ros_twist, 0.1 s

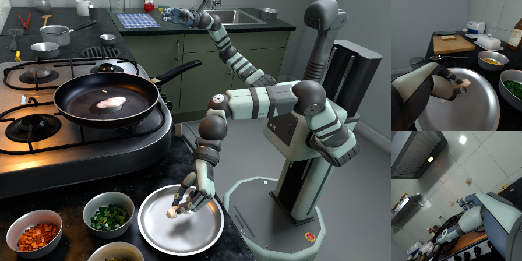R 458 -298 1125, 36 92 14, 92 -38 13, 81, tips 13 -10 103, 18 89 104, 3 90 105, -11 90 102. L 656 305 872, 74 10 -67, 15 -99 1, 2, tips 13 -29 104, 13 -49 105, 5 -37 59, -8 -35 52. Camera 823 690 1373, -36 -74 -57, -92 38 9

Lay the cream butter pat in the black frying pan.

right_twist: {linear: {x: 0.000, y: 0.000, z: 0.000}, angular: {x: 0.00, y: 0.00, z: 0.00}}
right_gripper: {position: 0.081}
right_thumb: {thumb_x: 0.000, thumb_y: 0.000, thumb_z: 0.000}
right_index: {index_x: 0.000, index_y: 0.000, index_z: 0.000}
right_middle: {middle_x: 0.000, middle_y: 0.000, middle_z: 0.000}
right_ring: {ring_x: 0.000, ring_y: 0.000, ring_z: 0.000}
left_twist: {linear: {x: 0.009, y: -0.029, z: 0.066}, angular: {x: 0.00, y: 0.00, z: 0.00}}
left_gripper: {position: 0.000}
left_thumb: {thumb_x: 0.000, thumb_y: 0.000, thumb_z: 0.000}
left_index: {index_x: 0.000, index_y: 0.000, index_z: 0.000}
left_middle: {middle_x: 0.000, middle_y: 0.000, middle_z: 0.000}
left_ring: {ring_x: 0.000, ring_y: 0.000, ring_z: 0.000}
